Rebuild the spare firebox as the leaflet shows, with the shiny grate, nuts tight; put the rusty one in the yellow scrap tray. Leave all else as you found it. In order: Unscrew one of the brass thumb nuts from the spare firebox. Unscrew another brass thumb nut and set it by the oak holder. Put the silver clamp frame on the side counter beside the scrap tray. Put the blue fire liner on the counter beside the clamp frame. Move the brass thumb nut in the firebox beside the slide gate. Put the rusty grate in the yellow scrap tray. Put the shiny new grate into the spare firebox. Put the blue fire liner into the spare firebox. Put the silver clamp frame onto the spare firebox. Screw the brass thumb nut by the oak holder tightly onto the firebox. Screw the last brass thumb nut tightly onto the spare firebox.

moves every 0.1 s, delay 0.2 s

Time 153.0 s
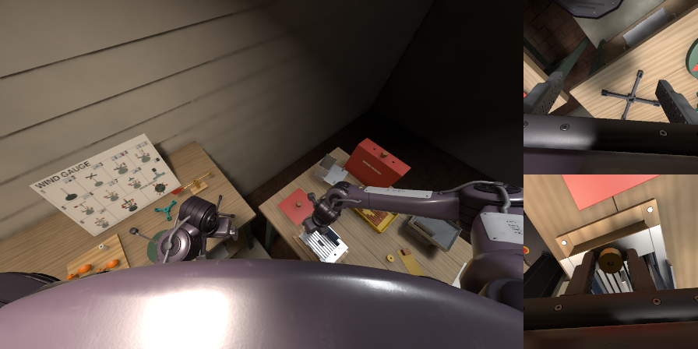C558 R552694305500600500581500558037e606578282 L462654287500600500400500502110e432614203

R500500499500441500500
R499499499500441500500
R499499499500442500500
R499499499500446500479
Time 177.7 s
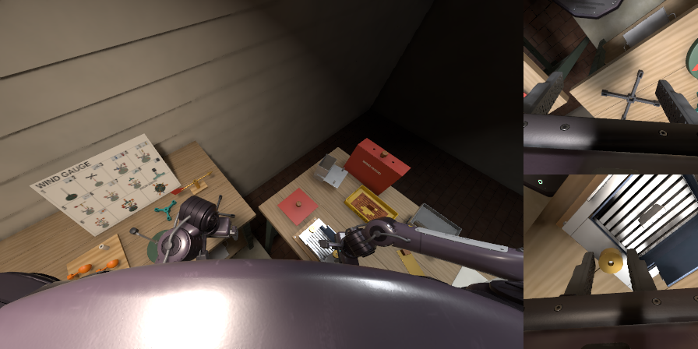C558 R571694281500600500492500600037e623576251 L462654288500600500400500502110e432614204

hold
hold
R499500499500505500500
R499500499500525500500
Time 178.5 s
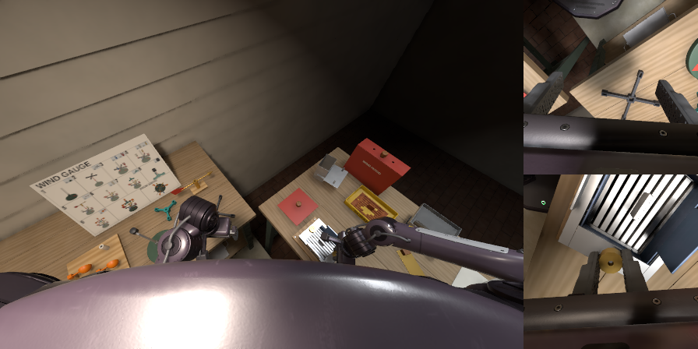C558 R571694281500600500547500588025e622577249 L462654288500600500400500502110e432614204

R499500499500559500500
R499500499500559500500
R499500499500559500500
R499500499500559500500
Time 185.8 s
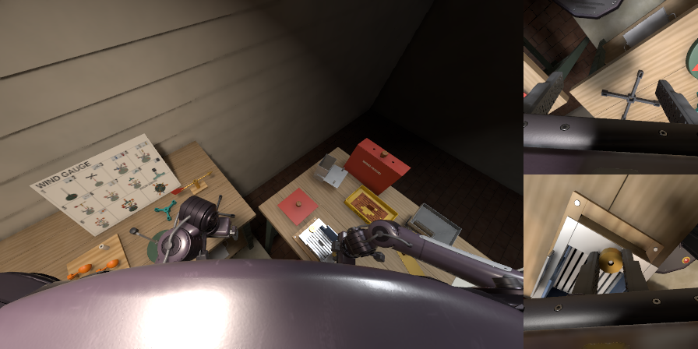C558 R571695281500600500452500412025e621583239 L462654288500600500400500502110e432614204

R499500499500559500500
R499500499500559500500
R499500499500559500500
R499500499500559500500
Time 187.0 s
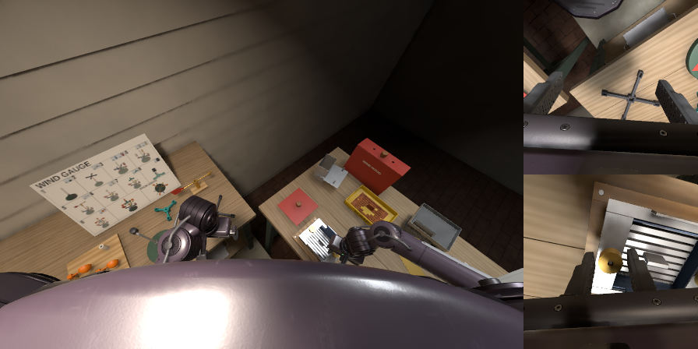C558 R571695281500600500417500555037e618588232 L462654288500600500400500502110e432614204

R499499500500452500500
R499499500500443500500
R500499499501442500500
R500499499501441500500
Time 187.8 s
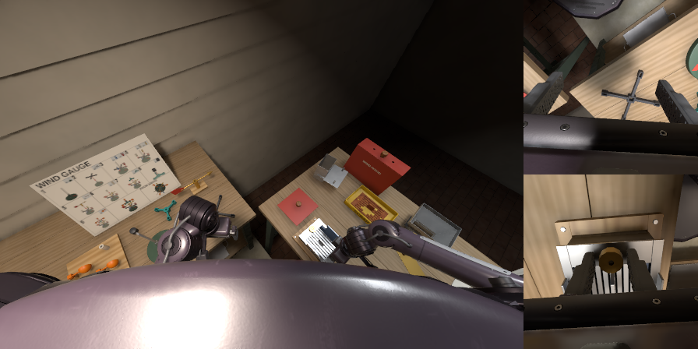C558 R572695281500600500438500421037e621583239 L462654288500600500400500502110e432614204

R499499499501441500500
R500500499500441500500
R499500499500441500500
R499499499500441500500
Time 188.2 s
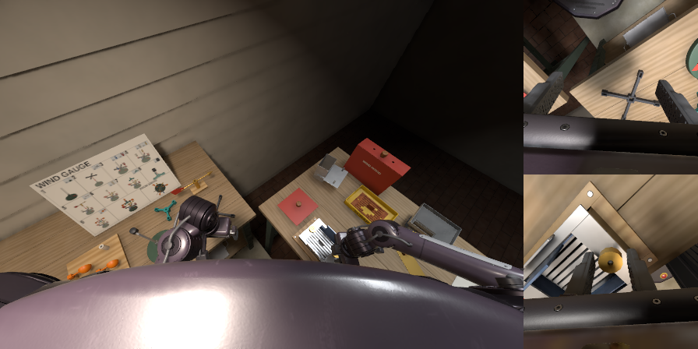C558 R571695281500600500524500403037e622581242 L462654288500600500400500502110e432614204

R499499499500441500500
R499499499500441500500
R499499499500441500500
R499499499500441500500
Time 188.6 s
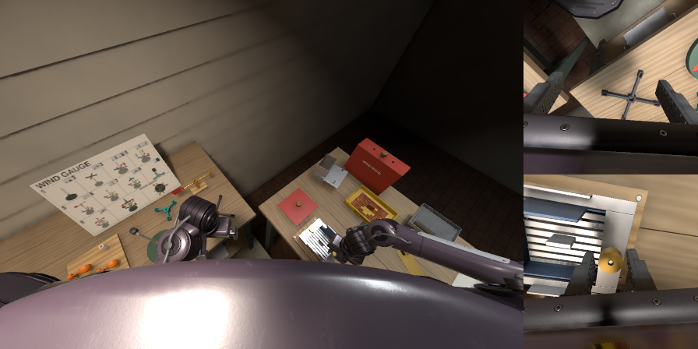C558 R571695281500600500591500458037e622580245 L462654288500600500400500502110e432614204

R499499499500441500500
R499499499500441501500
R499500499500441501500e501494508
R500500499501441500500
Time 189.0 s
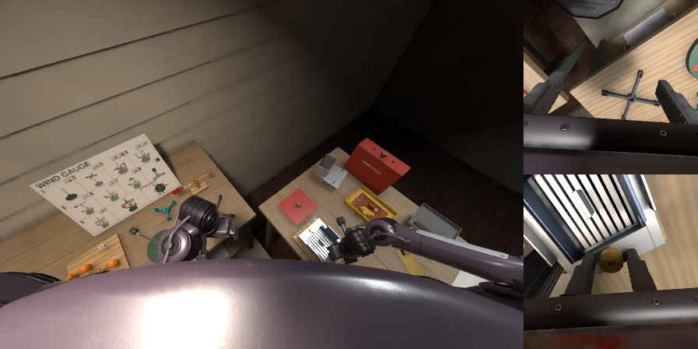C558 R571694281500600499589500545037e622578247 L462654288500600500400500502110e432614204

R499499500501441500500
R499499499500441500500
R499499499500446500479
R499499499500466500500
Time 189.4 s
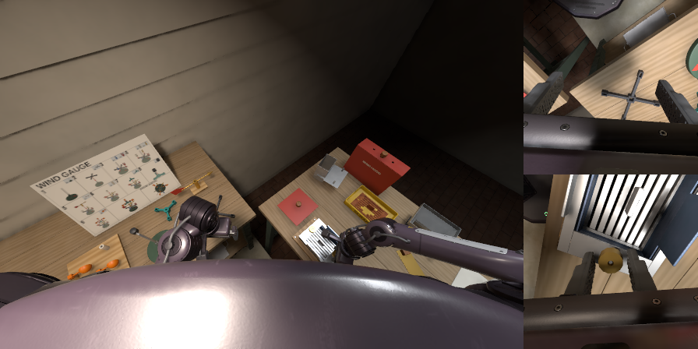C558 R571695281500600500520500598037e622577250 L462654288500600500400500502110e431614204

R499499499500488500500
hold
hold
hold
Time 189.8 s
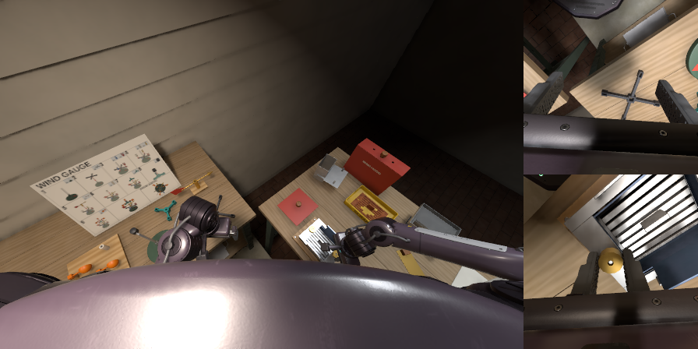C558 R571695281500600500490500599026e622576251 L462654288500600500400500502110e431614204

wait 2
R499500499500525500500
R499500499500550500500
R499500499500558500500
R499500499500559500500
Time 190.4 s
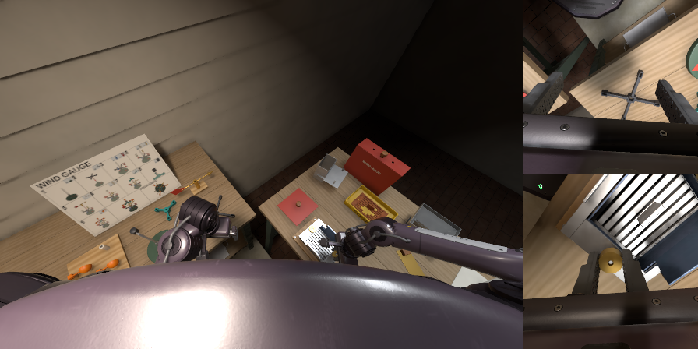C558 R571695281500600500526500596026e622577250 L462654288500600500400500502110e432614204

R499500499500559500500
R499500499500559500500
R499500499500559500500
R499500499500559500500
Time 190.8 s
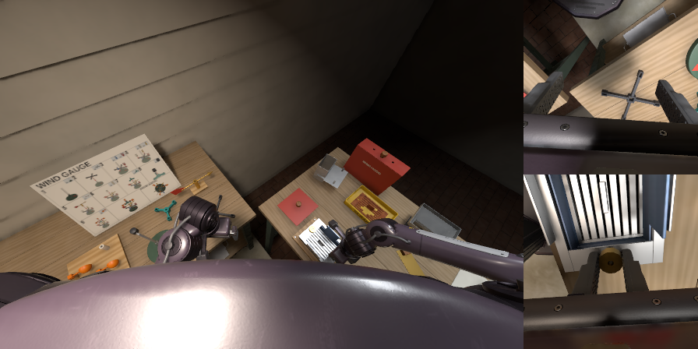C558 R571695281500600500592500539026e622578247 L462654288500600500400500502110e431614204

R499500499500559500500
R499500499500559500500
R499500499500559500500
R499500499500559500500
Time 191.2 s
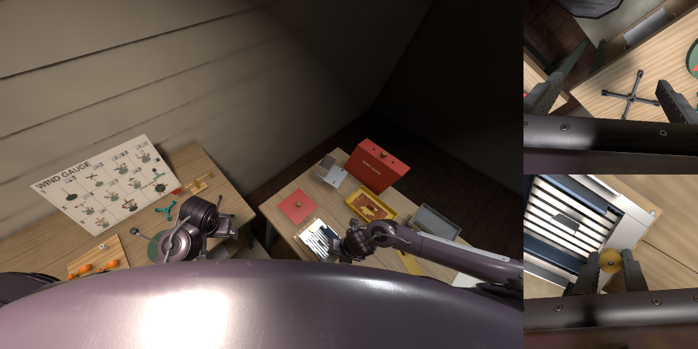C558 R571695281500600500588500453026e622580245 L462654288500600500400500502110e431614204

R499500499500559500500
R499500499500560500500e499504497
R499500499500560500500
R499500499500559500500
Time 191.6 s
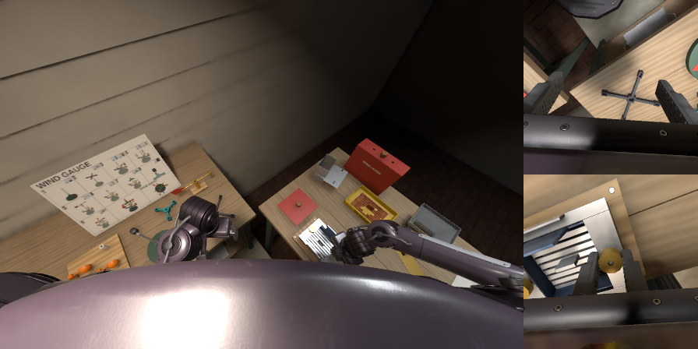C558 R572695281500600500517500402026e622581242 L462654288500600500400500502110e432614204

R499500499500559500500
R499500499500559500500
R499500499500559500500
R499500499500559500500
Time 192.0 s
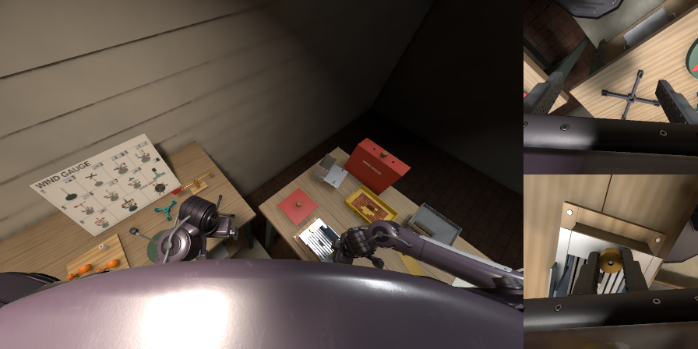C558 R572694281500600500434500425026e621583239 L462654288500600500400500502110e432614204

R499500499500559500500
R499500499500559500500
R499500500500559500500
R499500500500555500511
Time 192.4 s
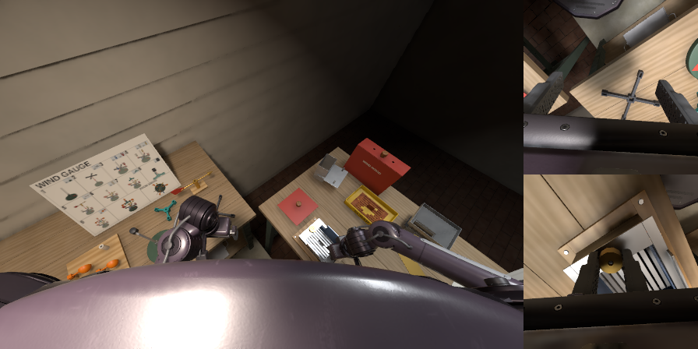C558 R572695281500600500400500505026e619586235 L462654288500600500400500502110e432614204

R499500499500534500500
R499500499500512500500
hold
R499499500500496500500
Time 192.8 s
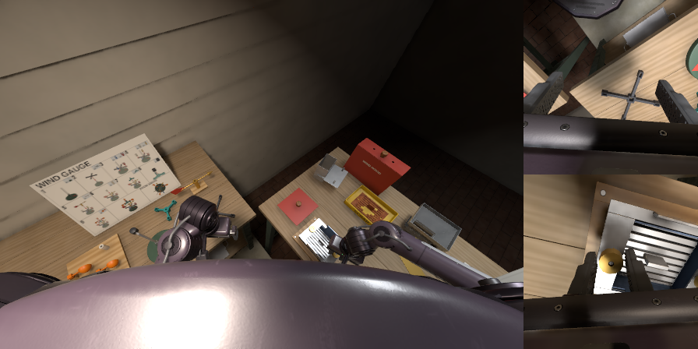C558 R571695281500600500416500555037e618588232 L462654288500600500400500502110e432614204

R499499500500475500500
R499499499501453500500
R499499499501443500500
R499499499500441500500
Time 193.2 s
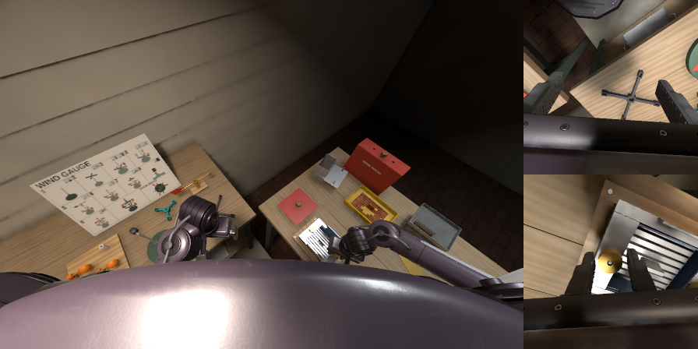C558 R571695281500600500402500521037e619587234 L462654288500600500400500502110e432614204

R499499499500441500500
R499499499500441500500
R499499499500441500500
R499499500500441500500e503493511
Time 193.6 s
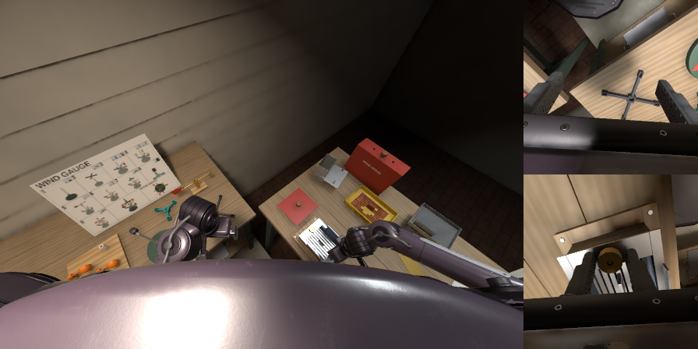C558 R571695281500600500422500437037e620584238 L462654288500600500400500502110e432614204

R499500499500441500500
R500500499500441500500
R500499499500441500500
R499499499501441500500
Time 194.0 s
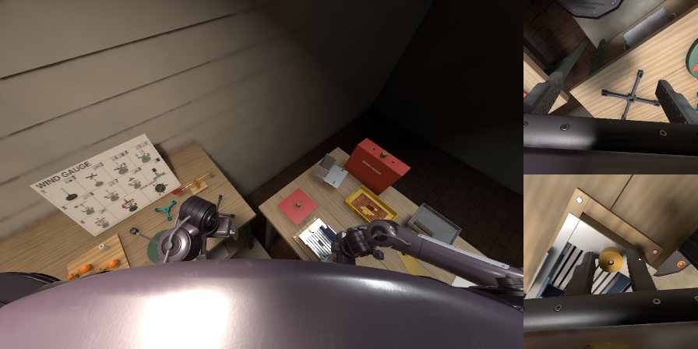C558 R571695281500600500501500400037e621582242 L462654288500600500400500502110e432614204

R498499499500441500500
R499499499500441500500
R499499499500441500500
R499499499500441500500
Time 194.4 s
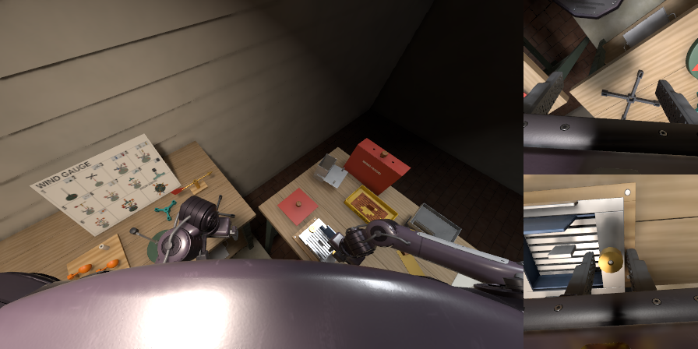C558 R571695281500600500579500439037e622580245 L462654288500600500400500502110e432614204

R499499499500441500500
R500500499500441501500
R500500499500441501500
R499499499500441500500
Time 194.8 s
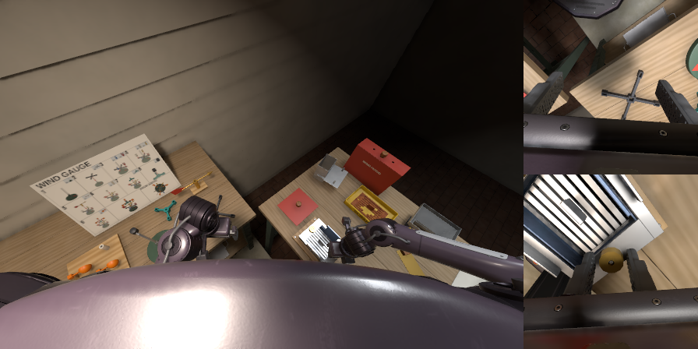C558 R571695281500600500597500524037e622579247 L462654288500600500400500502110e432614204

R498499499500441500500
R499499499500441500500
R499499499501441500500
R499499499500445501479
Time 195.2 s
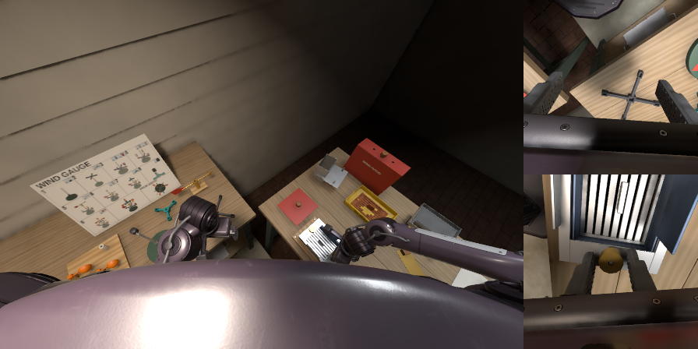C558 R571695281500600499541500591037e622578249 L462654288500600500400500502110e432614204

R499500499500466500500
R499500500500488500500
R499499500
hold
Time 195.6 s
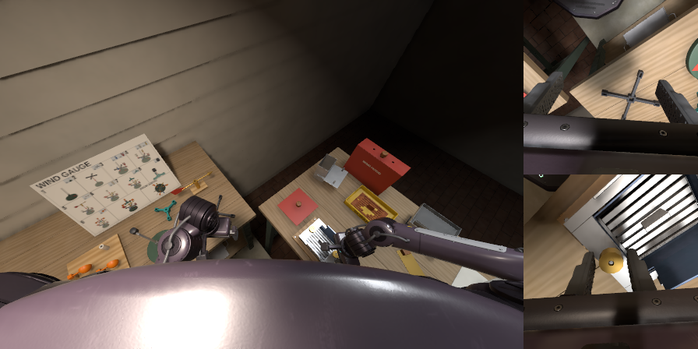C558 R571695281500600500490500599028e622577251 L462654288500600500400500502110e431614204

hold
R499499499500505500500
R499499499500525500500
R499499499500547499500
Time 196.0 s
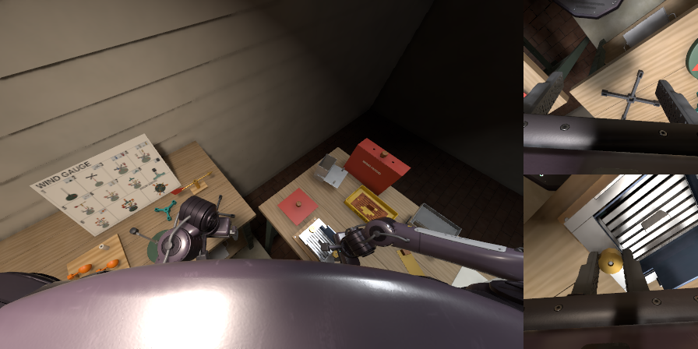C558 R571695281500600500492500600027e622577251 L462654288500600500400500502110e432614204

R499499499500557499500
R499499499500559500500
R499499499500559500500
R499499499500559500500
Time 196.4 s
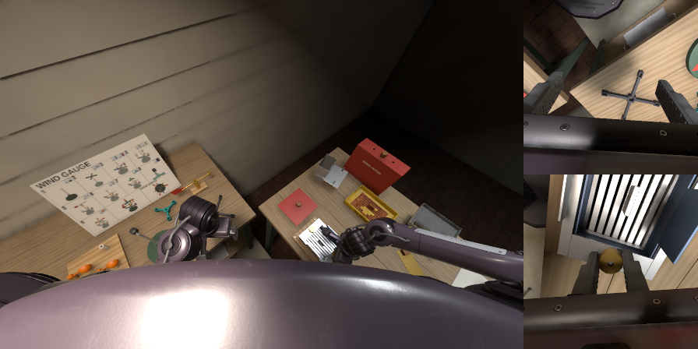C558 R571695281500600500566500575027e622578248 L462654288500600500400500502110e431614204

R499499499500559500500e500501498
R499499499500559499500
R499499499500559499500
R499499499500559500500
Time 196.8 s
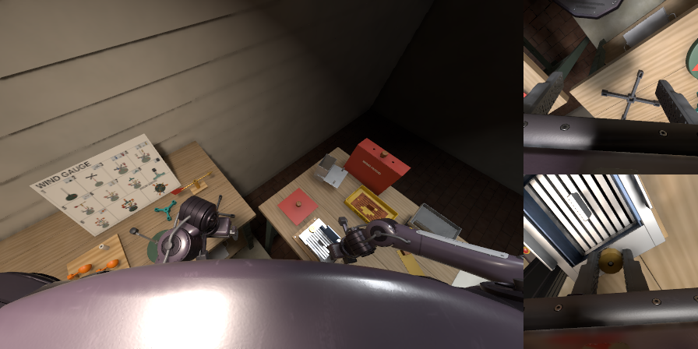C558 R571695281500600500600500495027e622579247 L462654288500600500400500502110e431614204

R499499499500559500500
R499499499500559500500
R499499499500559500500
R498499499500559500500
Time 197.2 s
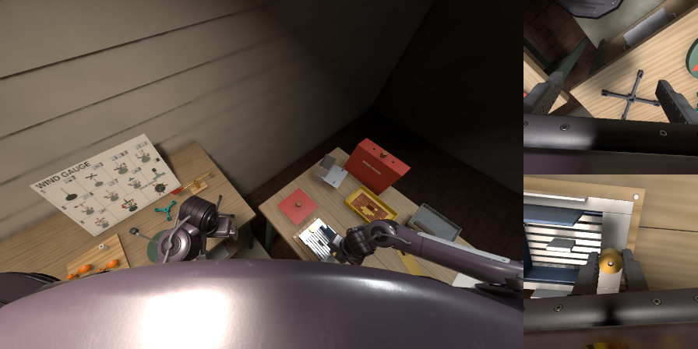C558 R571695281500600500559500419027e622580244 L462654288500600500400500502110e431614204

R498499499500560500500
R498499499499559500500
R498499499499559500500
R498499499500559500500
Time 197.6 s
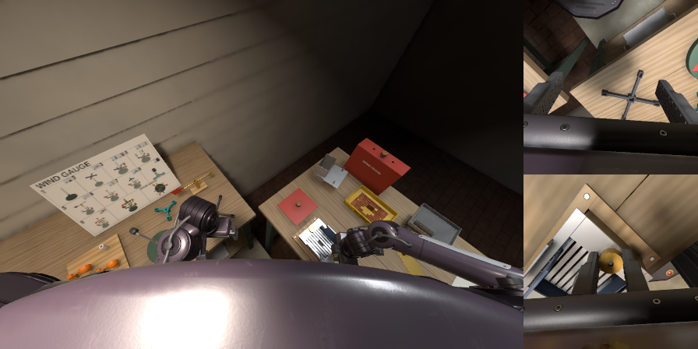C558 R571695281500600500473500404027e621582241 L462654288500600500400500502110e431614204

R499499499500559500500
R499499499500560500500
R499499499500560500500
R499499499500558500500
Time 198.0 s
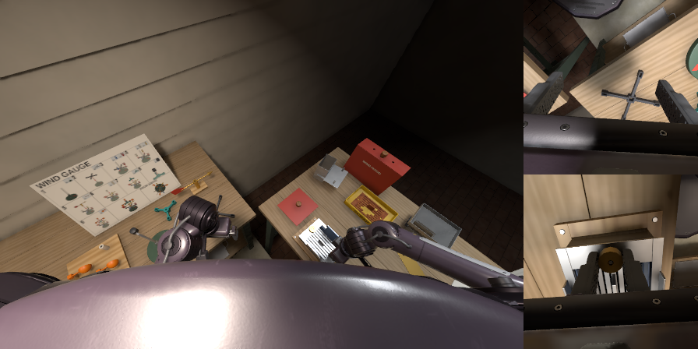C558 R571695281500600500408500460026e620585237 L462654288500600500400500502110e432614204

R499499499500546500500e497505495
R499499499500531500500
R499499499500517500500
hold
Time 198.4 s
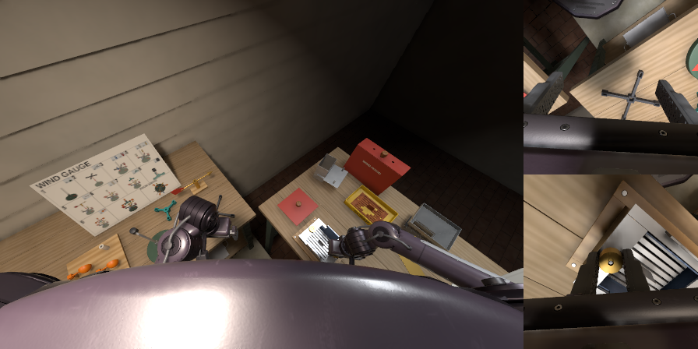C558 R571695281500600500403500526027e619586234 L462654288500600500400500502110e431614204

R499500499
hold
R499500499500503500500
R499500499500515500500
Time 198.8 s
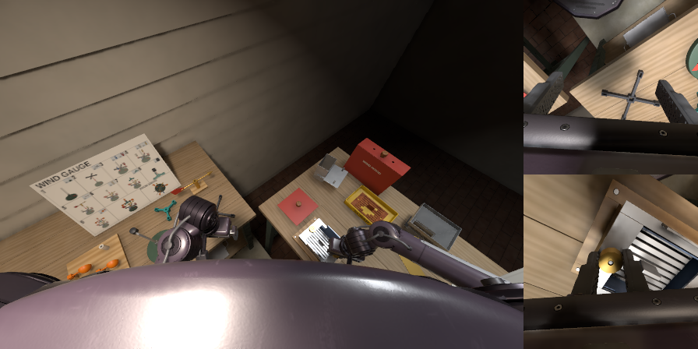C558 R571695281500600500405500531027e619587234 L462654288500600500400500502110e432614204

R499500499500525500500
R499500499500519500500
hold
hold
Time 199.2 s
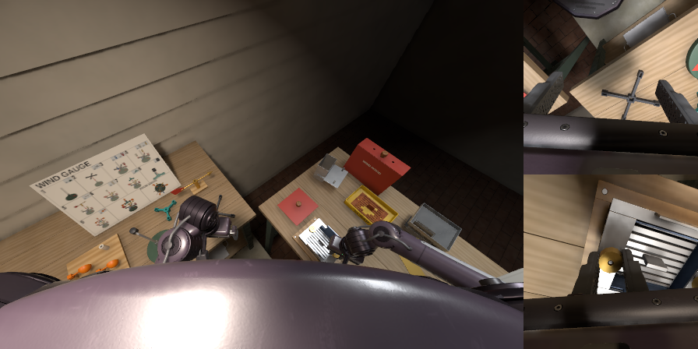C558 R571695281500600500416500554025e618588232 L462654288500600500400500502110e432614204

R499499499500501500517
hold
hold
hold
hold
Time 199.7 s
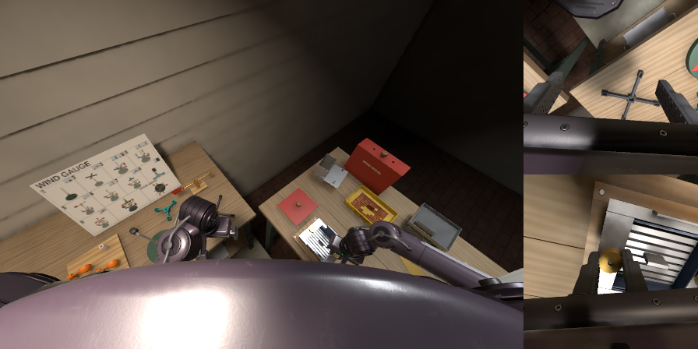C558 R571695281500600500416500555035e618588232 L462654288500600500400500502110e432614204

hold
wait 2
R499493499
R499483499500500500528
R499469500
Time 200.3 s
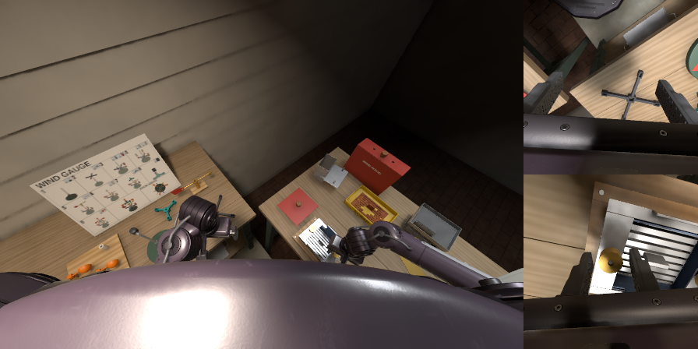C558 R571694281500600500416500555042e618587232 L462654288500600500400500502110e432614204

R499457500
R499452499
R499453498
R499464499
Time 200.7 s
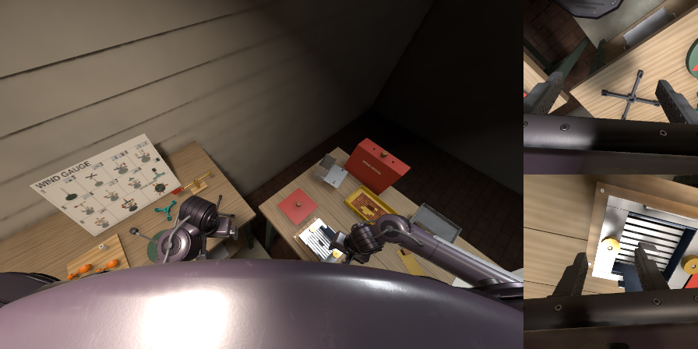C558 R571680281500600500416500555069e623578234 L462654288500600500400500502110e432614204

R499478499
R500490499
R500497499
hold
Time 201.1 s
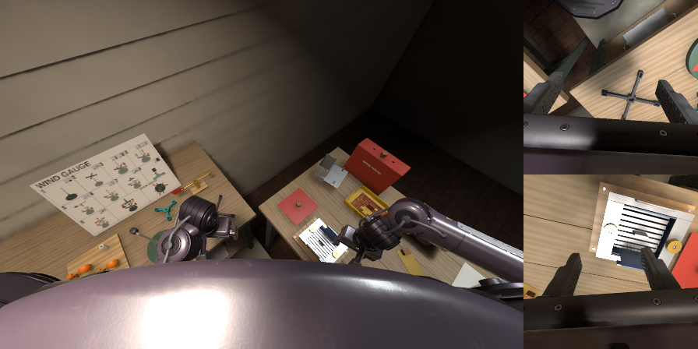C558 R571666281500600500416500555070e626572236 L462654288500600500400500502110e432614204

hold
hold
hold
hold
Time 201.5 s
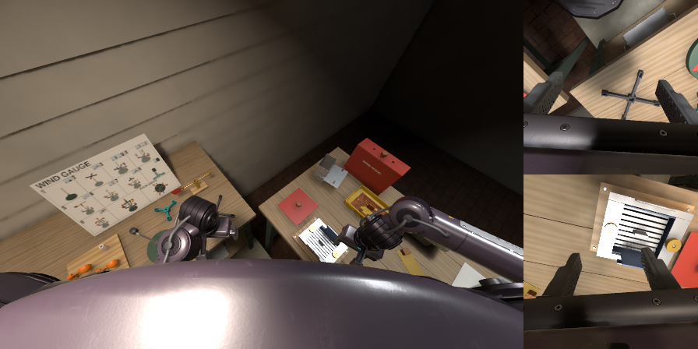C558 R571666281500600500416500555070e625572236 L462654288500600500400500502110e432614204

R499499499
hold
hold
hold
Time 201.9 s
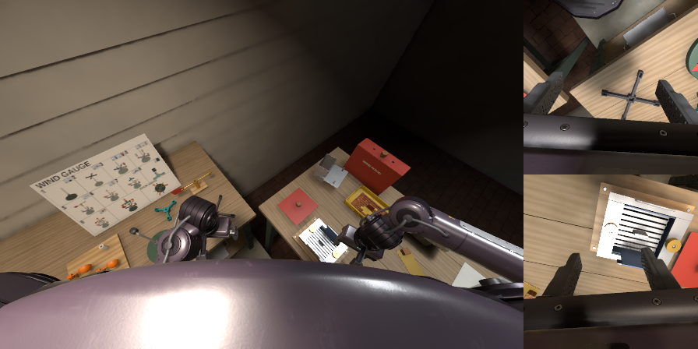C558 R571666281500600500416500555070e625572236 L462654288500600500400500502110e432614204

done
